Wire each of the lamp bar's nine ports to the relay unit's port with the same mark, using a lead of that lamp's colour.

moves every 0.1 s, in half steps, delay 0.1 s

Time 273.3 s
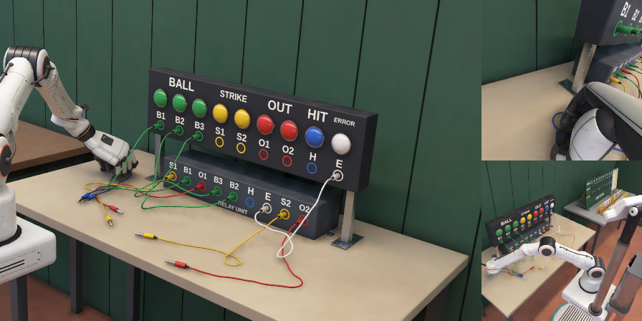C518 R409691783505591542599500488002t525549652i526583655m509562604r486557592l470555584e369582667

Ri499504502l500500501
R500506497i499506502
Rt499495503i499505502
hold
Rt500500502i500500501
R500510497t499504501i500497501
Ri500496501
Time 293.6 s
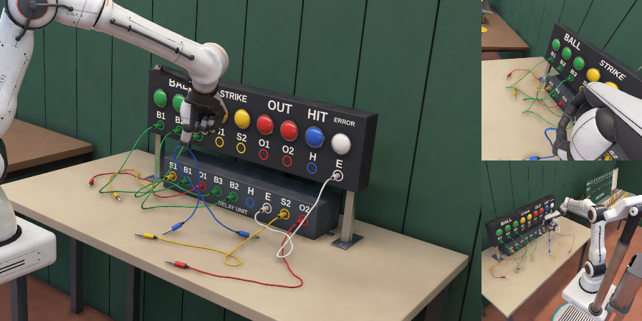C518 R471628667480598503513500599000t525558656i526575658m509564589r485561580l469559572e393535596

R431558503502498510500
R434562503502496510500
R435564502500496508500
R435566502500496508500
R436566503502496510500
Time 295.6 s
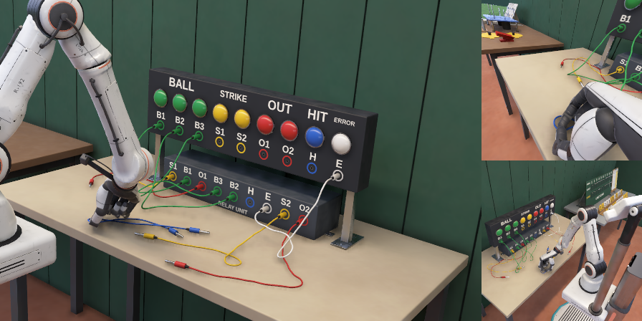C518 R413688670458591502504500600000t525558656i526575658m509564589r485561580l469559572e403541609

R499502499t500506497i501493496m500500501l500500501
R500504497t498492505i498508504m500500503r500499502l502497503
Rt495477509i496526510m500500508r500497509l501498506
Rt496470510i495532510m500498509r500498507l501498507
Rt496477507i497523506m499499507r500499505l500499505
R499504499500498500500t499483505i498517504m499500508r500500503
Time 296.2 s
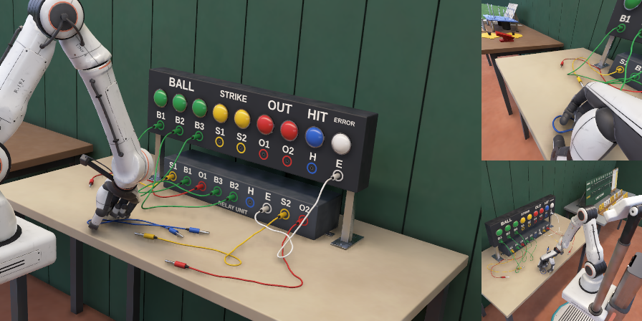C518 R413688670458591502505500600018t522540663i523594666m509563597r486558587l469557578e403541609

Rt499487503i498513503m500500507r500500503l500500502
Ri498512502r500500503l501500502
Rt497490501i498511502r500500503l501500502
Rt494494500r500500503l501500502
Rt496495499r500499502l501500502
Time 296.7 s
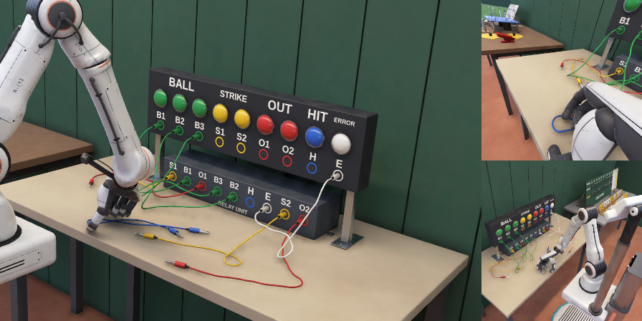C518 R413687670458591502504500600038t523525667i522607668m509562606r486558592l469556582e403541609

Rt496496499i499509502
Rt497498499
Rt497501498
Rt497503498
R497510500i498508502
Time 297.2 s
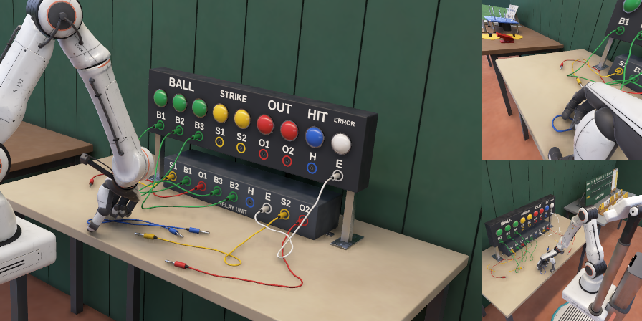C518 R413687670458591503504499600041t520522665i522608669m509562606r486557594l470556584e403541609

R501504499t500501500
R507498498t503501502
R518490501t503501503
R528484499t503500503
R542480499t501499502i500496499
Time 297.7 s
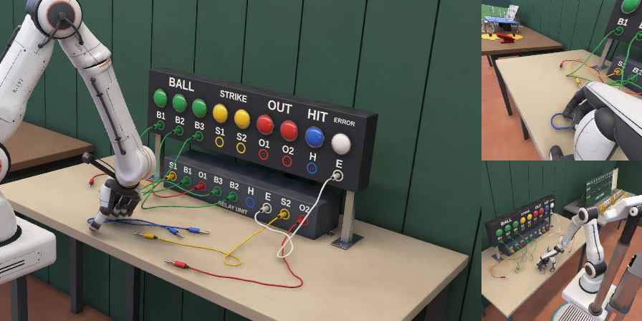C518 R415686670458591502504499600042t520526666i520615671m509562606r486557594l470556584e403541608

R548476499i501493499
R540466499i501493499
R524458498
R514456500
R508460500
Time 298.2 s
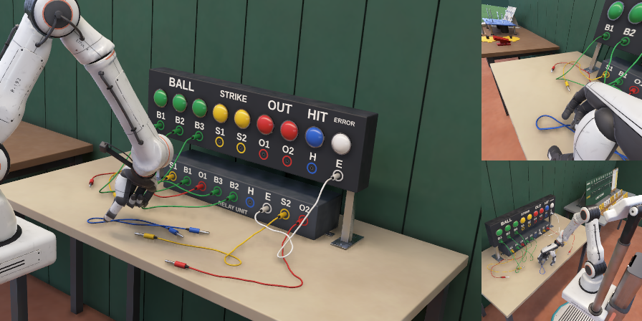C518 R425677669458591502504500600039t521525668i521608669m509562606r486557594l470556584e402539605

R506468500
R503480500
R500490500
hold
hold
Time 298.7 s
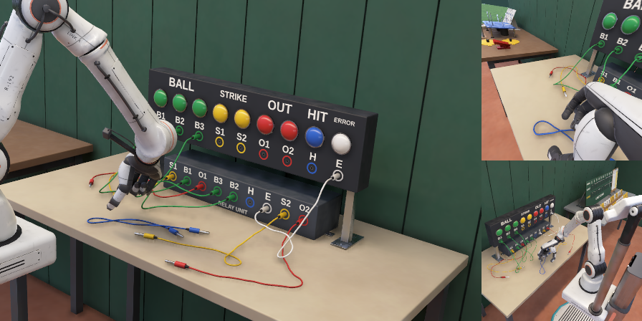C518 R427670669458591502504500600039t521525668i521608669m509562606r486557594l470556584e397537602

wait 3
R500502500
hold
hold
R500500500
hold
R500500500t500502496i501497495
R503498500494504503500t502508487i502492487
R507496498487508507500t501508494i500498500
R513492495480512512500t501508498i501494499m500500497r500500497l500500498
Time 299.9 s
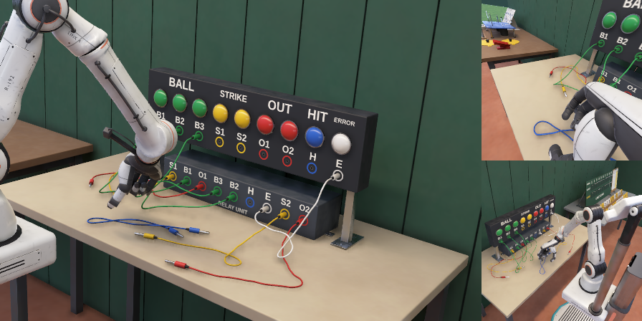C518 R427669669456590500506503600030t522531659i523602660m509562606r486557594l470556584e397537603

R515488495473516513500t501501496i501497495m499500500r500500501l500500501
R518486495466522515500i501499492m500500501r500500501l500500501
R522484494461528515500t501499496i501501496
R525484494458532512500t500501499i500499499
R524484495458534510500t500507498i501492497m500500497r500500497l501500498
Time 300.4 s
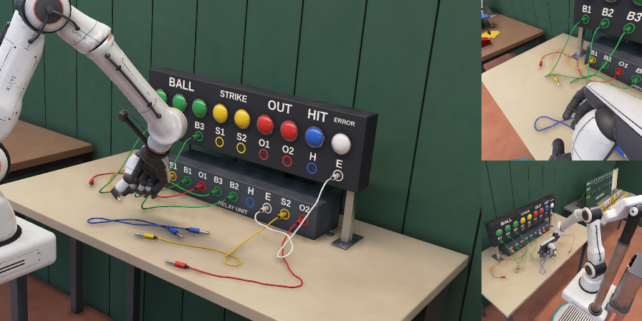C518 R430666667443581486521530593026t524533655i523600657m509562606r486557594l470556585e398538604

R524486495458536507500t500499500i500499500m499500500r500500499l501500500
R524488495459538505500t500499500r500500501
R524490495459538502500m500500501l500500501
R524492495462540500500i500501500
R523492497462542497500
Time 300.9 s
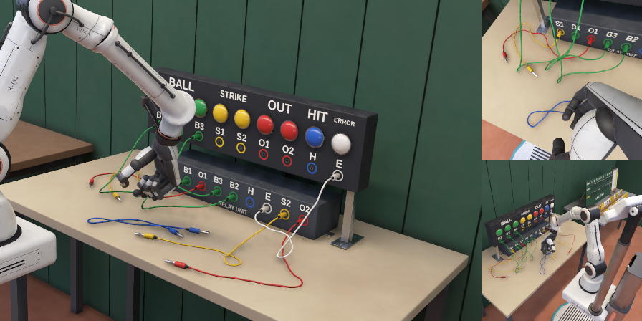C518 R437661665430569480548566557024t523535654i524598657m509562605r486557594l470556585e398539608

R524494495463542495500
R523496497466542492500
R523498497466542490500
R521502498466544490500
R521504498467544488500
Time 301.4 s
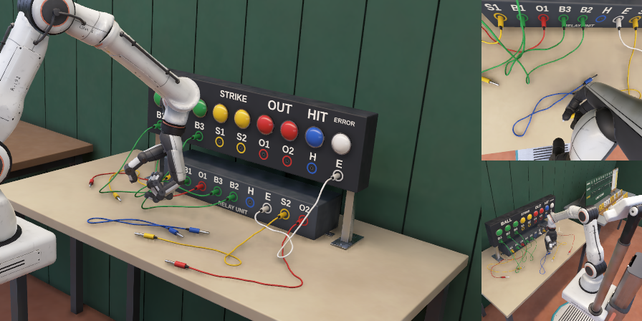C518 R443660664427567487566574514024t523535654i524598657m509562605r486557594l470556585e398539610

R521506498470544485500
R521506498471546484500
R520508497473546482500
R520510497473544479500
R520512500474544478500
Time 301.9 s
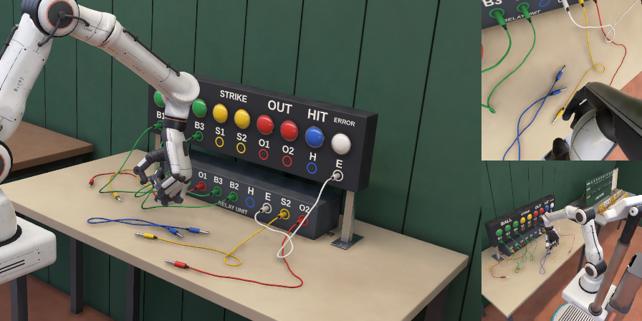C518 R450661665435576500569559458024t523535654i524598657m509562605r486557594l470556585e399541615

R521512501475544477500
R520512500477544475500
R520514500479544472500
R523514502481544468500
R523516502481542468500
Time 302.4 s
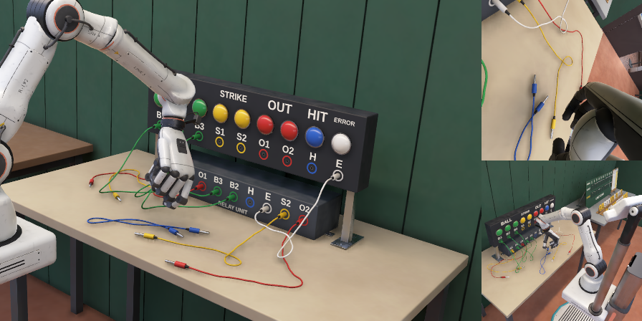C518 R457665665455589506556534424024t523535654i524598657m509562605r486557594l470556585e400544620

R521518504482540466500
R524522504485540464500
R524524506488538461500
R526524508490536458500
R527528509492534456500
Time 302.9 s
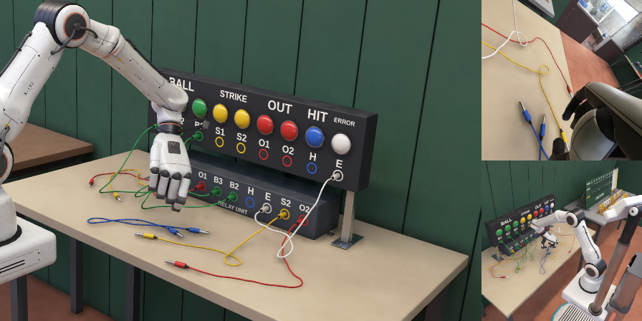C518 R466671666489599503528506404024t523535654i524598657m509562605r486557594l470556585e402549628

R530530509493532455500
R530532512496530452500
R529532513500528450500
R524530512502522458500
R522524512505516466500
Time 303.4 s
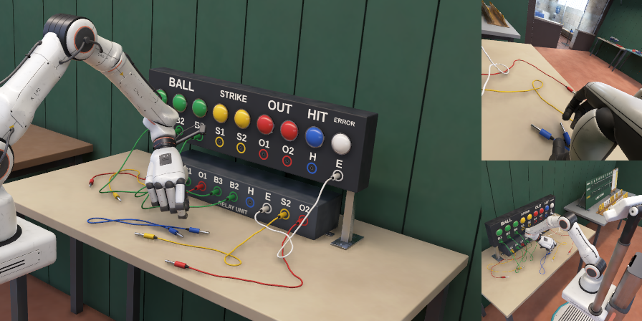C518 R476678669532595495497496400024t523535654i524598657m509562605r486557594l470556585e404558639

R517516508505512474500
R510512504504508482500
R504506501
R500500500500500497500
hold
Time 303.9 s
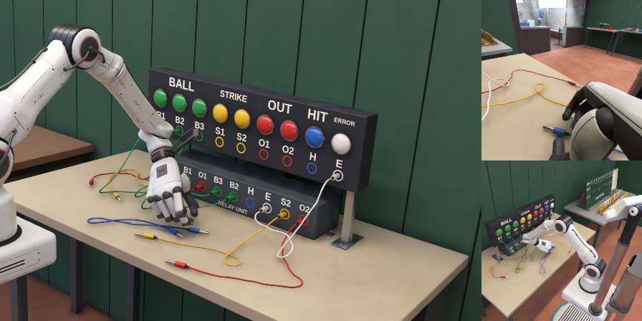C518 R481682671551586493486500401024t523535654i524598657m509562605r486557594l470556585e405563644

hold
R500512492t501504500i500497500
R500522486501498501500t501506500i501495500
R498528484i501495500
R498526487i500495500
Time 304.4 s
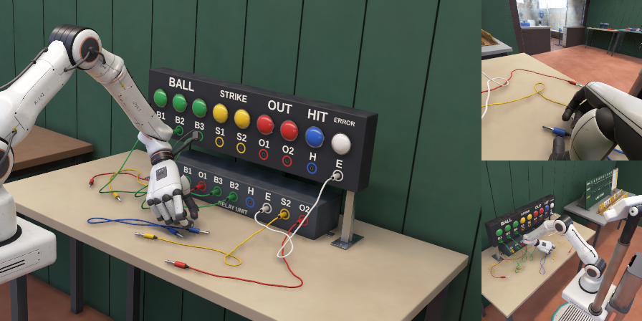C518 R481685670551586493487500401019t524538654i524596657m509562605r486557594l470556585e405564644

R498526493i500495500
R498522496t500501500i500495500
R499516499t500502500i501495500
R500514500t500503500i501495500
R500514500t500504500i501495500r500500501
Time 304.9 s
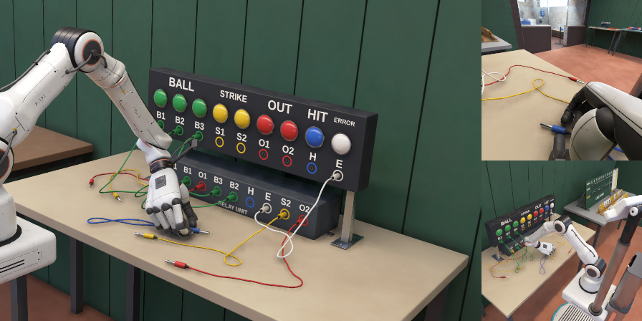C518 R481690668550586494487500401012t524542654i525589657m509562605r486557593l470556584e407565645

Rt500504500i500495500
Rt500503500i500495500
Rt500503500i500495500
Rt500504500i501494499
R500512500t500504500i501494499
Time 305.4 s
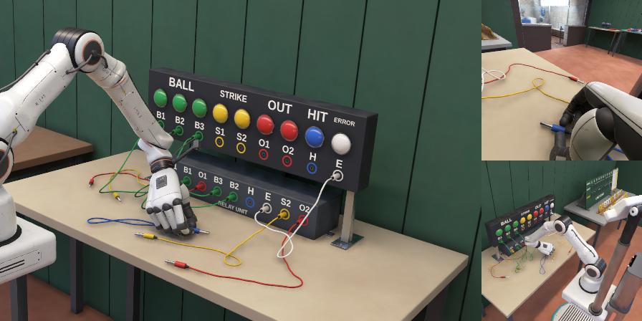C518 R481690668549587494488500401003t525547654i526581657m509562605r486557593l470556584e407566645

Rt500499500i500499499
Rt501506497i501494496m500500499r500500499l500500499
R500514500t502514493i503487492m500500495r500501496l501500496
Rt503520490i504482489l501501496
Rt502519491m500500495r500501496l501501496
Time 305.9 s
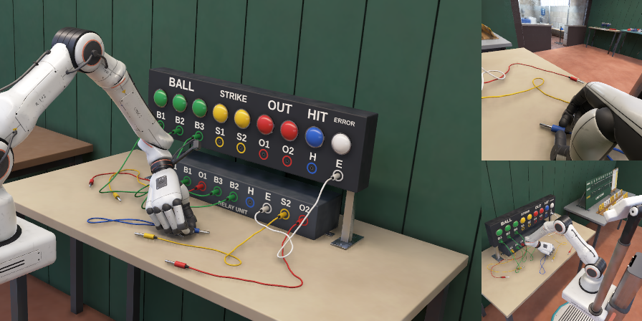C518 R481690668549587494488500401000t525550654i527577656m509562602r486558589l470556582e407566645

Rt502520491i503481489m500500496r500501496l501501497
Rm500500496r500501496l501501497
R501502501m500500496r500501496l500501497
R503486500m500500496r500501496l500501497
R500462494m500500496r500501496l500501497
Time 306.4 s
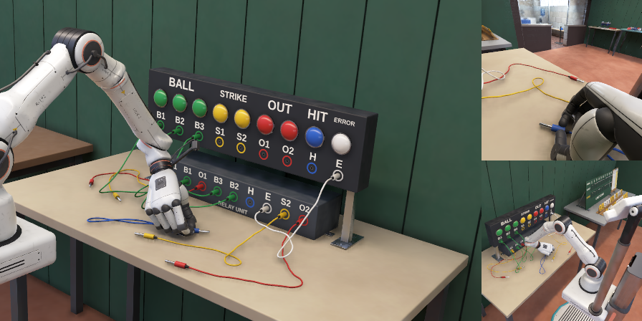C518 R481691668550586494487500401000t525550654i527577656m509562596r486559583l470558577e407566645

R494438486499498499500t502516492i502484490m500500496l500501497
R485428469497494500500t502512494i502488493m500501496r499501497l500501497
R475424445496492499500t501509496i499490495m500501497r499502498
R481422435501490496500t502509496i497490494m500502498
R506420448514488494500t503511495i500488493r500501500
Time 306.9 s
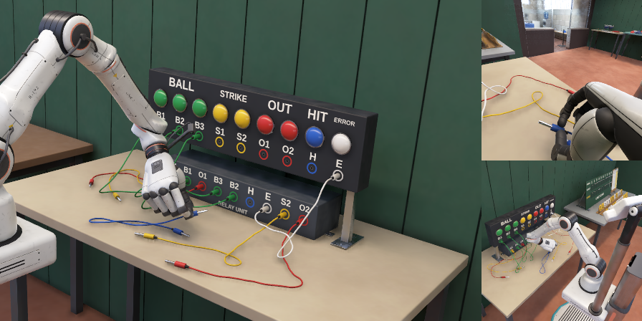C518 R478675661551586495492499400000t524550654i528577657m509563589r486561578l469559572e400553635

R536426479522480494500t503514494i503486492
R563442518523470497500t503516492i503484490
R575460546516460501500t504518492i504482489m500500501
R574482559506454506500t503519490i501481487
R565500562499450507500t504519490
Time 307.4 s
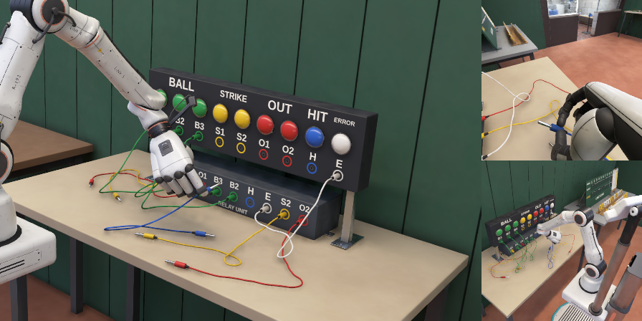C518 R491656663550583525521516404000t524551654i529577657m509564589r486562578l469560572e394540616

R557516559493448507500
R548524557490448504500
R544530555489448500500
R540536554489448500500
R537544549489450500500
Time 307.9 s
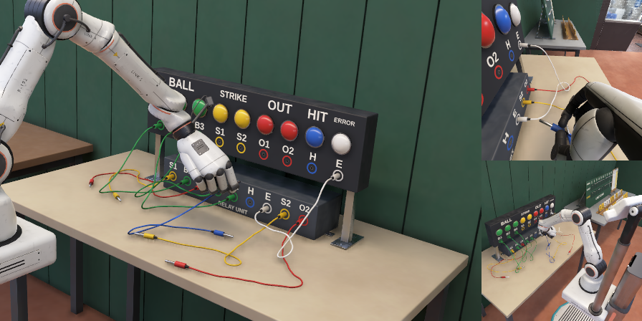C518 R503661678531588536559512420000t524550654i527577657m509564589r486562579l469560572e400544620

R529554539492462500500
R521560531496482499500
R516560524
R512548517501500499500
R507532510
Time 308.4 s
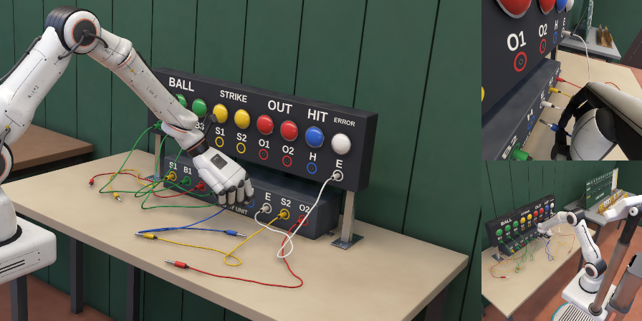C518 R510675688520591536578507438000t524550654i527577657m509564589r486562579l469559572e409552626

hold
Rt503516492i502484490m500500499
Rt503512495i501488493m500500498r499501499l500501499
Rt503508496i500491494
hold
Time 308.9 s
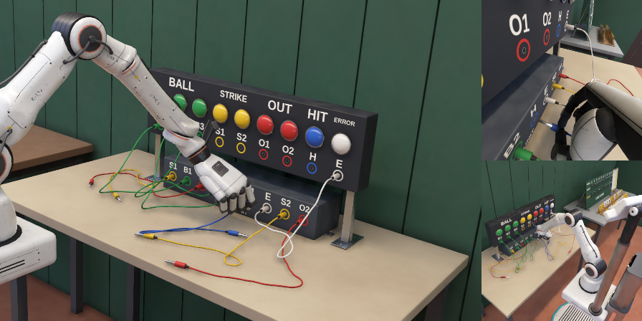C518 R511679689521591537578507438000t524550654i528577657m509564588r486562578l468560571e411555628

Ri502491495m500500501r500500501l501499501
hold
R503504500499496501500
R509508503494488503500
R511508505493486504500
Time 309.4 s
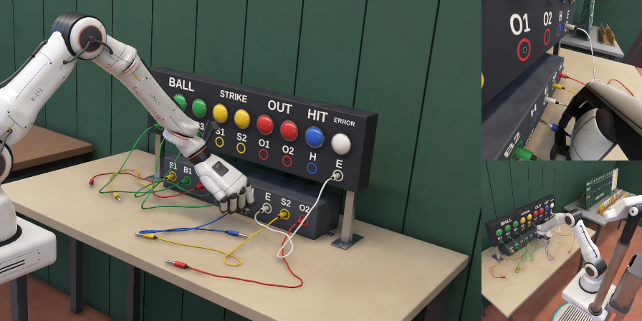C518 R512679690520591537579507439000t526549655i527577657m509564588r485562579l468560572e412555628

R510504507
R509502508
R507500510
R509496511
R509488511
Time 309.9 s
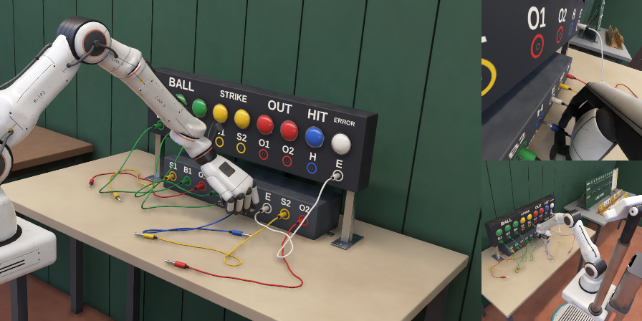C518 R514680692516592535582507444000t526549655i527577657m509564588r485562579l468559572e414557629

R506490508t501511495i502490494m500500501r500499500
Rt501509496i502491495
Rt501511495i502489494
Rt501513494i502487492
Rt501516492i502485490
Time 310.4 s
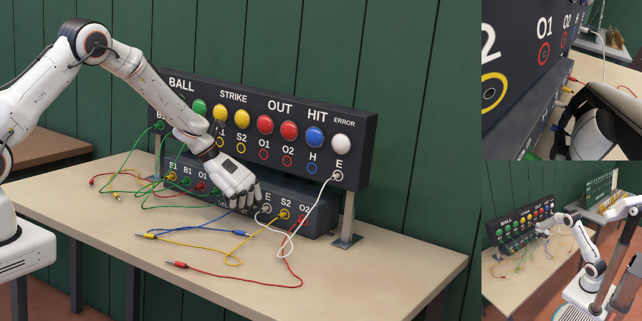C518 R516679693516592535582507444000t526549655i527577657m509564589r486561579l468559572e414558630

Rt502517492i503484490
Rt502518491i502482488
R500498503500496500500t504524487i503476483
R506500506500488500500t503521489i504480486m500500499r500501500
R509502511501484499500i504480487
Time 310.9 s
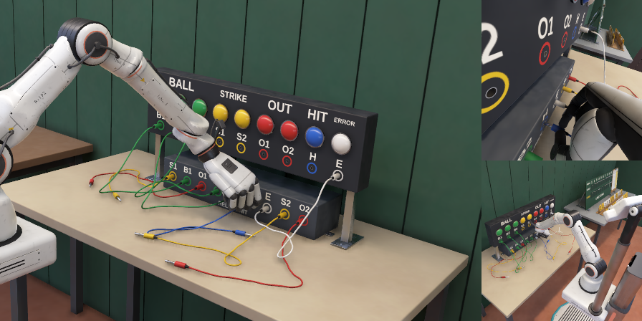C518 R516679694515593535583507445000t525550655i526577657m509564589r486561579l468559572e415558630

R510502515501486499500t503523488i505478485
R512500520501488499500t504526486i505475482
R513500521500490500500m500500501
R515500522503492500500t504526485i505476483
R513502521
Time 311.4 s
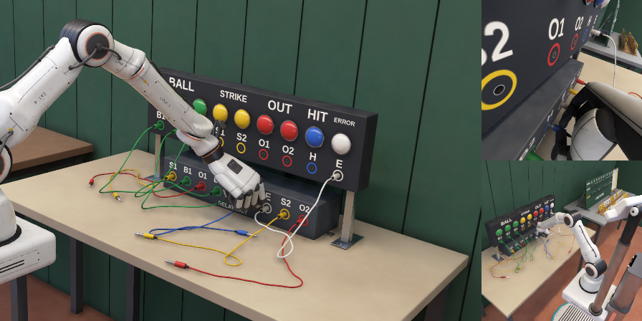C518 R518679696512592536588507453000t524550655i526577657m509564588r486562579l468559572e416559629

R509502514500496500500
R506500511
R506500511
hold
hold
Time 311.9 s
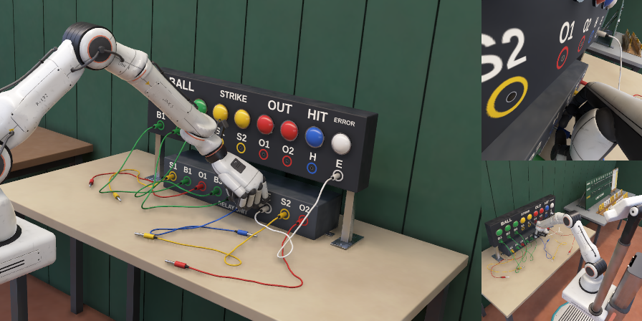C518 R519679698511592537589507455000t524550654i526578657m509564589r486562579l468559572e417560630

R503500506t502515493i503485492
R501500501t500501499i500498499
R500500500t500499500i499500500
R499500499t500498500i499501499
R496502496t500498500i499502499
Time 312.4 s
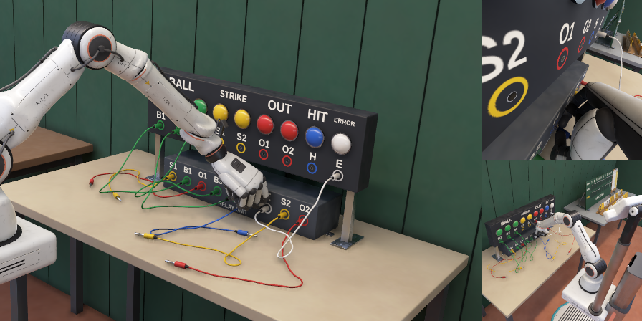C518 R519679698511592537589507456002t524548654i527578658m509564589r486562579l468559572e417560630

R494504494t500497500i499503499
R490504488t500495500i498509499m500498505r500499502l500499502
R484504482i499508500m500499508r500497509l501497508
R481504479t500499500i499505500m500500508r500498506l501498505
R484506482t500503500m500500509r500498509l502497505
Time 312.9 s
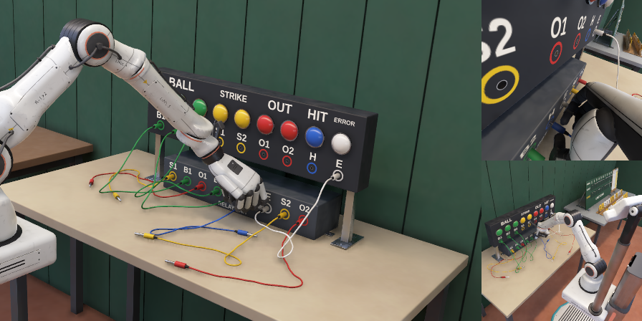C518 R517680696511592537590507456010t524543654i525586656m509563596r486559585l469557577e416558629

R491506489m500499507r500498507l501498504
Ri500499500m500498505r500498505l501498504
Rm500500503r500500503
Rl501501502
Rt500502500i500498500r500500501l500501502
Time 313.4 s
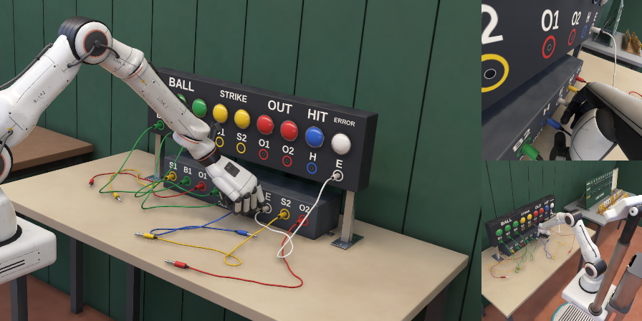C518 R515681694511592537589507456007t525546654i525588656m509562605r486557593l470554583e415557628

Rt500504500i501495500
R500498500
Rt500503500i501495500
R500500500t500503500i500495500
Ri500495500
